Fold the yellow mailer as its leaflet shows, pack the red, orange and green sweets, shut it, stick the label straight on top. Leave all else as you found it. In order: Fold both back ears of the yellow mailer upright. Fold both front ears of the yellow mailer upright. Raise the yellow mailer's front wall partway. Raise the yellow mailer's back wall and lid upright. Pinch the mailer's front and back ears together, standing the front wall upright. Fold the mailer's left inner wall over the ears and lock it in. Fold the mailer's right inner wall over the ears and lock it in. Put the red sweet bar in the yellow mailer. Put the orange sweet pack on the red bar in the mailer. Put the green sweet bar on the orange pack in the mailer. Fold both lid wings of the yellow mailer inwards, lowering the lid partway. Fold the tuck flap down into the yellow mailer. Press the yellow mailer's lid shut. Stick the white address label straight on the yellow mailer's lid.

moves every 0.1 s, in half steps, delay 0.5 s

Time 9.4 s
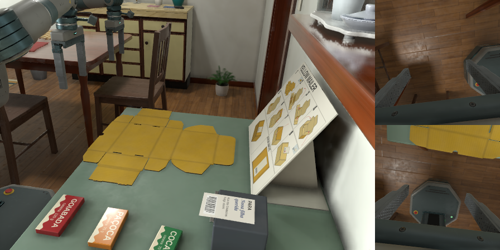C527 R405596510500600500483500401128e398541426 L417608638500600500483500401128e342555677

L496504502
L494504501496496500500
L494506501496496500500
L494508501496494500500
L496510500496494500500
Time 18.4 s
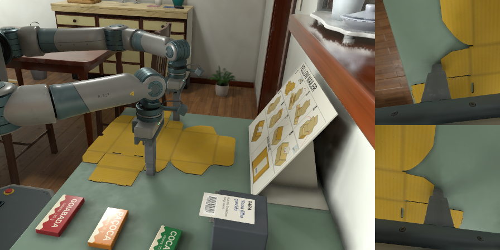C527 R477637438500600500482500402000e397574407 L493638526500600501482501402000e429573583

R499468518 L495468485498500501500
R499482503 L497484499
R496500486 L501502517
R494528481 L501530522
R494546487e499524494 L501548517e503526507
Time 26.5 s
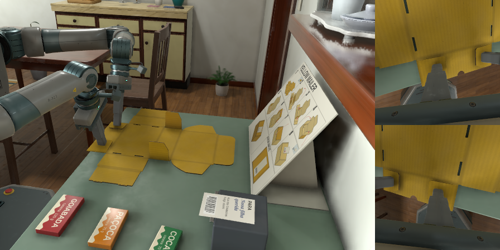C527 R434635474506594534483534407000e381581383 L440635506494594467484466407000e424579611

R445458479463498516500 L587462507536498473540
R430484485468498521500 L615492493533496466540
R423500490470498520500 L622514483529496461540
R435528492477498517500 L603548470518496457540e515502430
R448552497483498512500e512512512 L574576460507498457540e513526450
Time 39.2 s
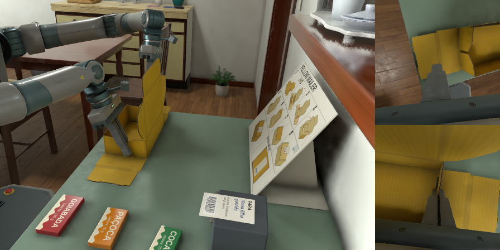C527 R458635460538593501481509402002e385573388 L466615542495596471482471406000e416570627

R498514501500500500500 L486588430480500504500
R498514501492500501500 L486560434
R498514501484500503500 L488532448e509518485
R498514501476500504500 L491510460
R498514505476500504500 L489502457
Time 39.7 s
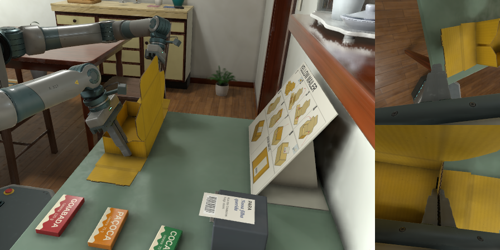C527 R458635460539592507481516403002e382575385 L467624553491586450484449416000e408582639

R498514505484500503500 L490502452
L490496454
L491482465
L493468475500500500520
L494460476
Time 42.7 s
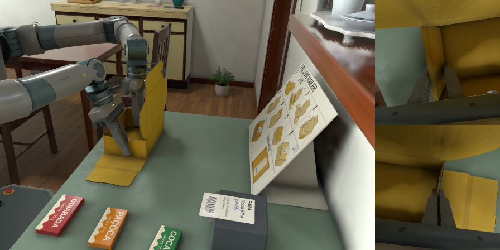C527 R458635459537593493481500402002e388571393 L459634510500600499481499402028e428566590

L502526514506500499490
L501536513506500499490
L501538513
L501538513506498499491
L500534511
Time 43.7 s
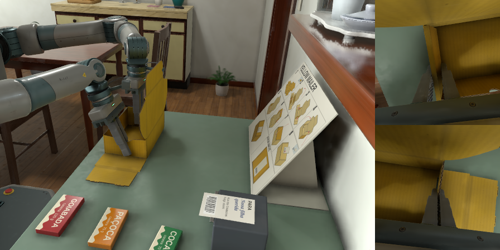C527 R458635459537593493481500402002e388571393 L459634512500600498481498402015e428567592

hold
R499514503
hold
hold
R499508503
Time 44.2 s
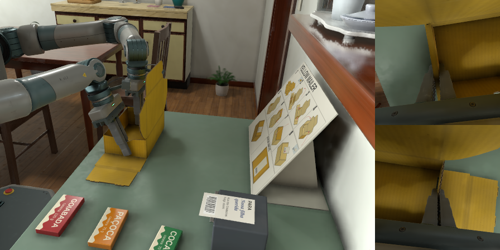C527 R458635460537593493481500402002e388571393 L459635513501600500481501402009e428567591

R499502503500500500522
R499500503
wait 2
R498492501499500503500
R490466502502500514500
R482436504505500526500
R475410507507500536500
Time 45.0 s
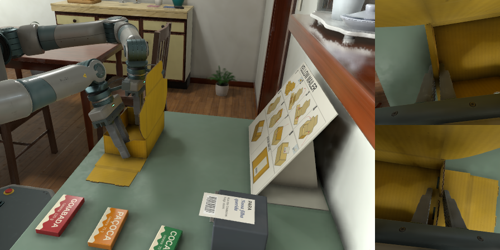C527 R458635460537593493481500402024e388571393 L459635513501600501481501402009e428567591

R470404502509500540500e510446526 L499516503498500501500
R468426473516500530500e486468489 L499516503495498502500
R468454433524498520493e453498440 L499516503490498502500
R468480403531498510500e427524405 L501516502488500503500
R468490389533498505500 L500516500486500504500
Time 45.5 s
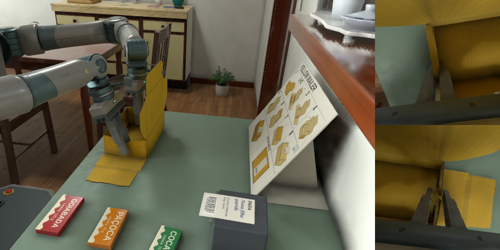C527 R456629460529596494481500402024e389566395 L459635513501600501481501402009e428567591

R467492388534498502500 L500516500486500504500
R467492388534498502483 L500516500485500505500
R467492388535498504500 L498516501485500505500
R468494389533498505500 L498516501485500505500
R472502398535498504500
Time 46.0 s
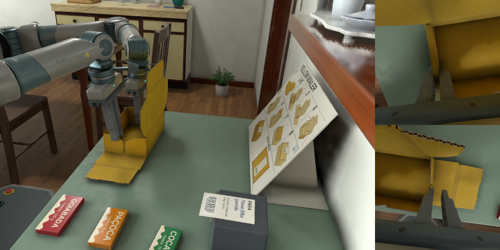C527 R450617450512599509481511402017e380565384 L459635513500600496481496402009e427568595

R475518415536498502500e431538454
R486548458537498499500 Le499508503
R498576505533500496500
R509592551527500497500
R514588570518500496500
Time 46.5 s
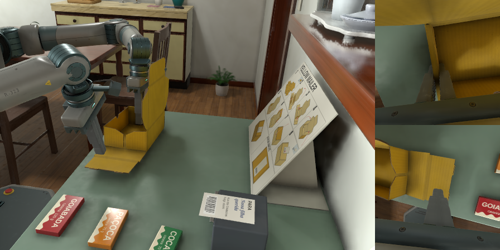C527 R443616427509594532482533407000e362573367 L459635513498599486481486403009e426571601

R512560567512500497500 L500516500506500499500
R508532551 L498518501516500497500
R506512539 L498518501524500496500
R506504543 L497516497524498496500
R509502551 L498516496514500498500
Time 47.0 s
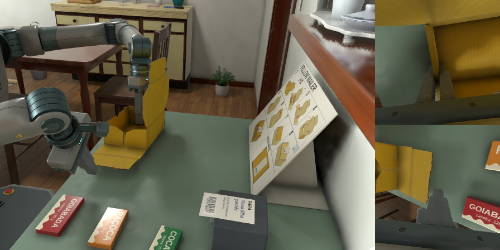C527 R442628423510584553484554418000e356584363 L459635513498599485481485403009e426570601

R509496549 L497516499
R506482539
R505468526498500501520
R503460523
R505454531500500500540
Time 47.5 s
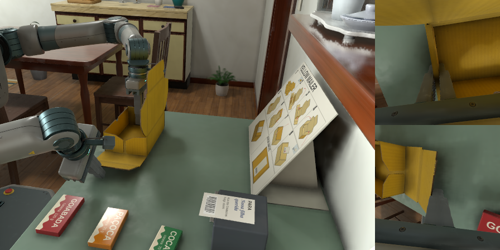C527 R444634432511582557484558420000e358587365 L459635513500600499481499402009e427567592

R508454553502500499525
R510456561e534474522
R513458573
R515468583
R515482583
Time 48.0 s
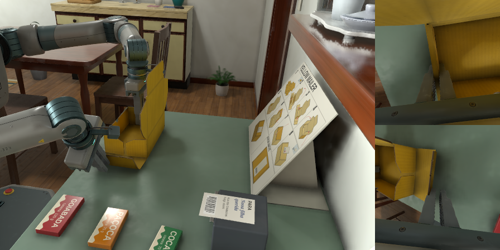C527 R445629437511582556484557419034e361585367 L460635513501600501481501402009e427567592

R514496581
R514512570496498502500
R511526559490498502500 L497516497
R507536541476500506500
R502538525464500507504
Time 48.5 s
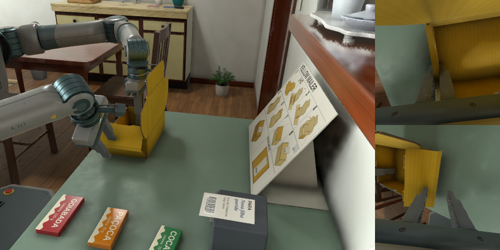C527 R447621451511582556484557420044e369581372 L460635513501600501481501402009e428566592

R502538519456500509500
R501536513449500509506e561452569
R501534506448500510500e562452575
R499530498448500510487e558454577
R498528490448500510500e555458579
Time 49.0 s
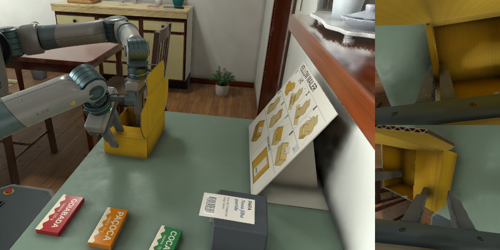C527 R450624463509586551483552416047e377579380 L460635513501600501481501402009e428566592

R496524482451500509482
R496522482464500507500
R498520486480500504491
R499516487492500501500
R497516484496500502490
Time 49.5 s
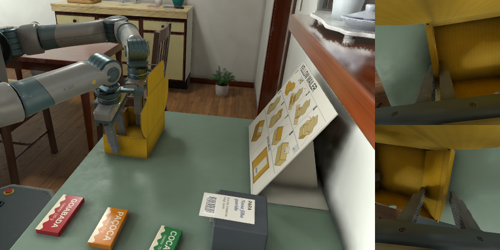C527 R450631465503598519481519404041e389570394 L460635513501600500481501402009e428566592

R496514482496500502490
R496514480496500502490
R496514480495500502490
R497518484494500501490
R497526484494502501490
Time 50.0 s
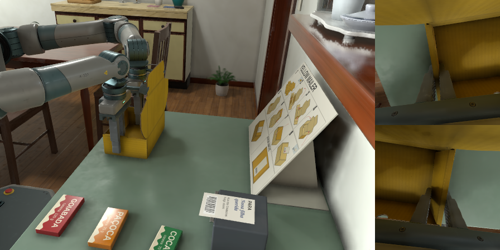C527 R450633464500600501481501402025e392567399 L460635513501600500481500402009e428566592

R498536486
R497538488495500502500
R498538490
R498536490495500504495
hold
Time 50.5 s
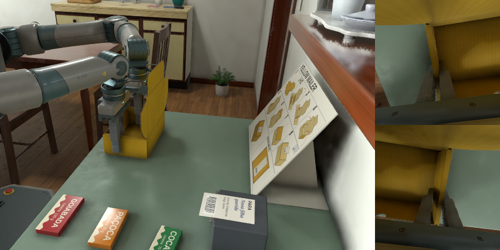C527 R449633462500600502481502402016e392567398 L459635513501600500481500402009e428566592

hold
R498512495498500501497
L497516499501500502500
hold
hold
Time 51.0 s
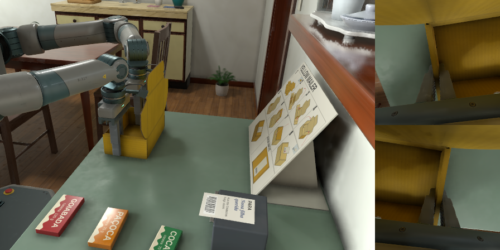C527 R449637461500600501481501402011e392569399 L459635513501600500481500402009e428566591

hold
R498504495498502501510 L498508501500500500511
R498492495 L498496501
R498462496 L497462499498500501500
R498428501 L497424499
R498400505e499446512 L496404502
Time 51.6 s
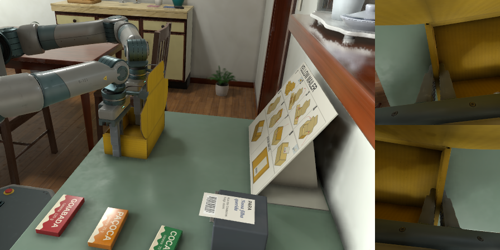C527 R449637461500600501481501402010e392569399 L459635513501600501481501402009e428566591

R497396503e497442512 L499402503
R504420494 L509424509
R510450483 L517452514
R512486482 L519488513
R510514487 L512514508
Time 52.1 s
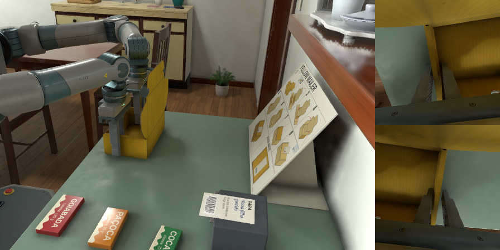C527 R450630461499600500480500402020e392564399 L460630513500600500481500402020e427562592

R504532494 L505532502
R499538498 L501538502
R500536500 L501532502
hold
L501530502
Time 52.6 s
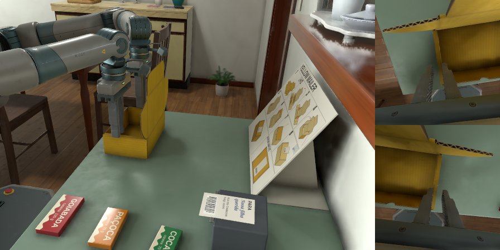C527 R451618459499600500480500402020e391559400 L462618515500600500481500402020e426558592

hold
hold
R499512498 L501520502
R498494501496498502505 L501514502
R498488510 L501512502
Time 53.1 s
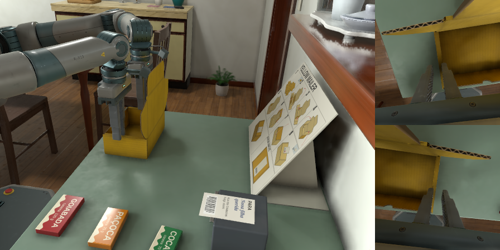C527 R451620459500600501480501402020e391560399 L462620515501600499481499402020e427560592

R498494521
R497524523500500500500
R498560514
R497588503e507544497
R498612501499500503477 L501512502
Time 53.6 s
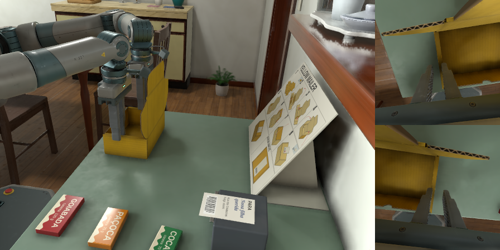C527 R451619458500600500480500402024e391560400 L462620514499600499481499402020e427560592

R498618501
R506506499500500500500 L506504499
R506506495499500498523 L506504499500500500500
hold
L504504500
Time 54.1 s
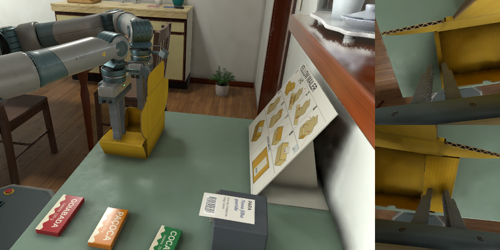C527 R451620461502600500481501402023e392560400 L462620515501600499481500402020e427560591

R502506499
hold
R498504495501502497513 L498506501
R489502481499502498500 L498514501
R483502466505502498514 L498518501
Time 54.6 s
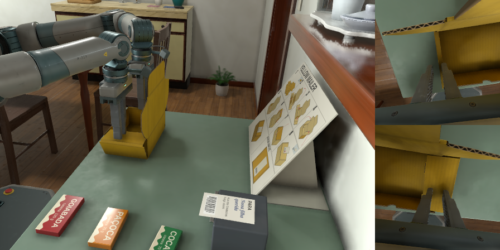C527 R452620461500600500481500402023e392560401 L463620515500600499481499402020e427560592

R480510454518502496500 L498520501
R485516456534500493528
R492520468544500491500
R497520488551500491500
R500518500549500491500e447562436
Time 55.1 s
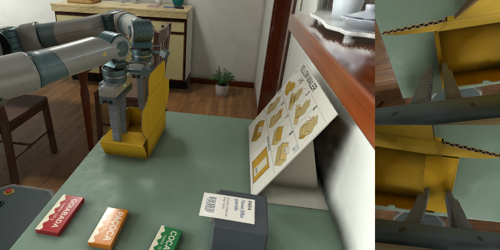C527 R451620459502600501480501402050e390560398 L463620515500600499481499402020e427560592

R501514508548500490493
R503506516548500490500
R503498523543500489483
R507490530532500494500
R507494536518500496488
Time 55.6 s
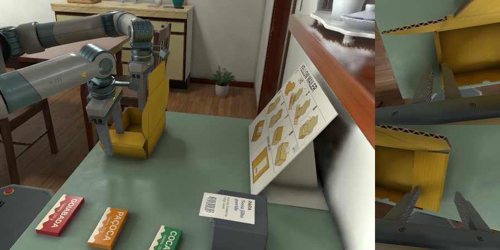C527 R449623454507595531481531407079e379571382 L463620514500600498481498402020e427560592

R510504542504500498500
R508520542492500501500
R507530534476500504500
R505534526464500507504
R504536518454500510500e562452566
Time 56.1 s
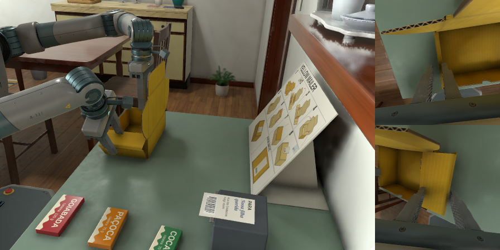C527 R450623458512583555484556419044e372581375 L463620514500600499481499402020e427560592

R503536512449500509507
R502534504448500510500
R498528496449502509487
R498524490449500509500
R497522484455500507485
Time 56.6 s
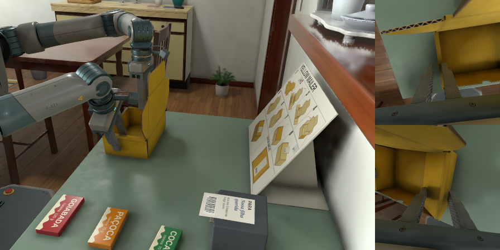C527 R451628465509591541482542411048e381577383 L463620514500600499481499402020e427560592

R498522486469500505500
R498520490484500503492
R498512490
R497508493498500501490
R496504491500500500476
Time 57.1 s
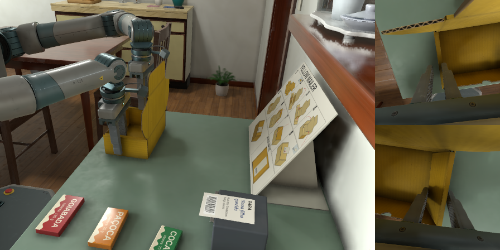C527 R451634464502600507480507402032e391568398 L463620514500600498481499402020e427560592

R497504493
R498504496
R498508496500500500497
R498518496
R498526496
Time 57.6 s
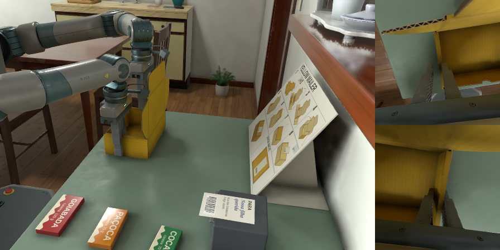C527 R451636462501600500480500402008e392568399 L463620515500600499481499402020e427560592

R498528496500500500508
R498526496500500500490
R498516496
R498514496
hold
hold
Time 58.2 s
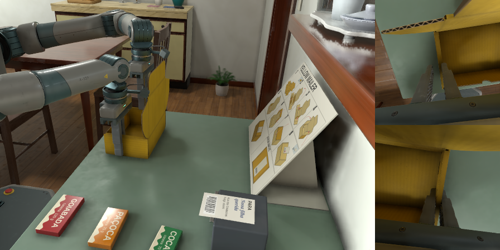C527 R451636462501600500480500402009e392568399 L463620515501600498481498402020e427560592

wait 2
R497512497500500500512
R497512499
R499506507
R499494507
R498466505e500476504
R500436504
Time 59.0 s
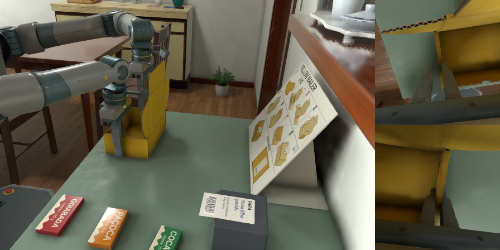C527 R451637462502600500480500402009e392568399 L463620515500600498481498402020e427560592

R500408500
R501402497
R506422489
R513448479
R513488479
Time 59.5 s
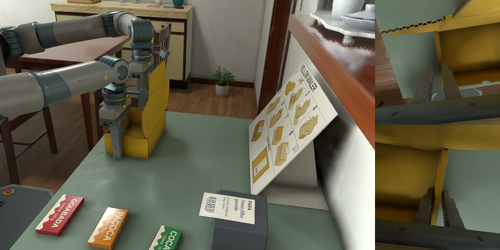C527 R451635461501600500480500402021e392566399 L463620515500600499481499402020e427560592

R511514486
R506534493
R502538499
R501540497
hold
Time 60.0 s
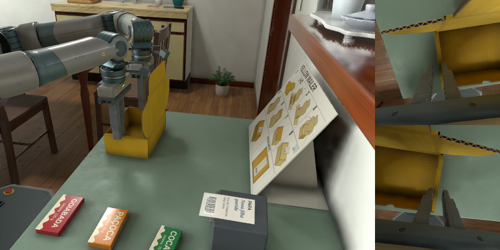C527 R452619459502600500480501402021e391559399 L463620515500600499481499402020e427560592

hold
R502538495496502502500
hold
hold
R499502487496506502500e498490501 L502484510503504501500
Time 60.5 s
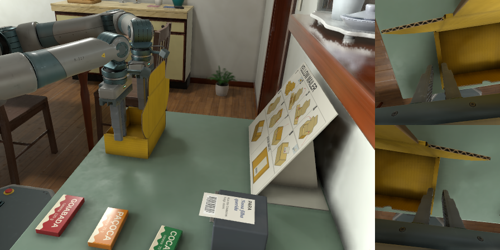C527 R453620459502600501481502402021e391561399 L463620515501600498481499402020e427560592

R494470476496512500500 L508452523504508498520
R487460456493526499500 L518430551501518493500
R475458439491536495500 L528422573501528487540
R466470428493544494500 L540428585500536485540
R465486421493548494500 L560440581500538485532e486478543
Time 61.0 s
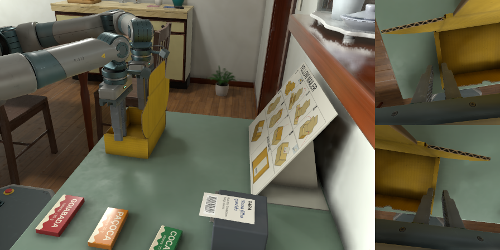C527 R453620458501600502480502402021e391560399 L463620515501600499481499402020e427560592

R470496417494548496500 L583448559501532488500e493480510
R470498417494548496500 L595456536503526492500e501486478
R470496417494548496500 L572470518502516495500e507492466
R467494416494548496515 Le506496475
R466494419494548496500 L512492503
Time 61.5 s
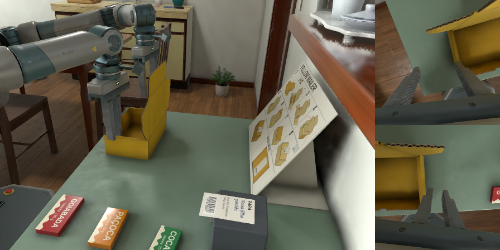C527 R449614447503600497457499409021e384556391 L470607528508600498463501407100e423554602

R466494419494548496513
R466494419494548496500
R468494418492548497512e459494468 L500500500500500500500
R468494418492548497500
R467494421494546496521
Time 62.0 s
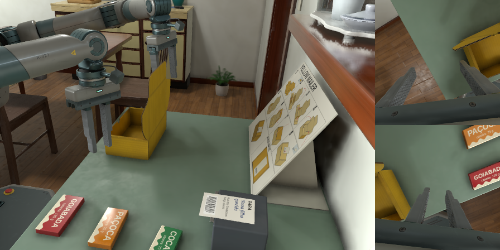C527 R443614429504600492430497429036e375555381 L483601533511599498452503412100e423552599

R467496421494546496500
R468498422494548496500
R470504428494548496500
R473512433494548496500
R474524442494548496500
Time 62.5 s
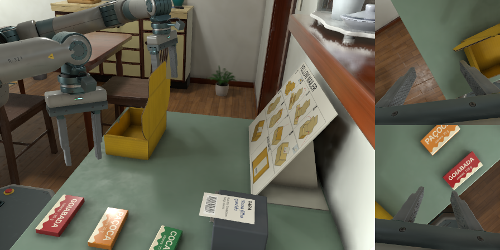C527 R437613413503599486410497457082e365554373 L483601533511599498452503412100e423552599

R478536451492548497500
R482554464492548497500e494520492
R488564477494544496500e503522497
R492550488495532498500
R496530495
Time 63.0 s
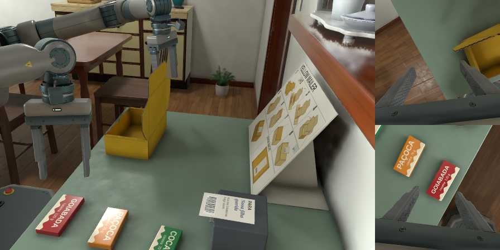C527 R431615398500598482401498490082e357556367 L483601533511599498452503412100e423552599

hold
hold
hold
hold
hold
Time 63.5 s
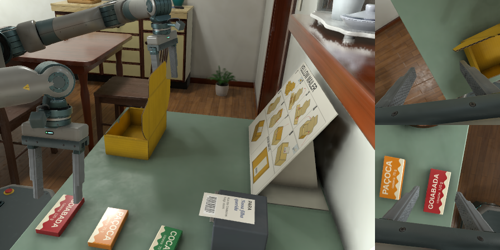C527 R429625392496598478401500517082e357560366 L483602533511599498452503412100e423552599

R498496501
L498498501
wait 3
R498532505502502499500 L498500501
R498564510504502498500
R495570509
R498552505
R497526503
hold
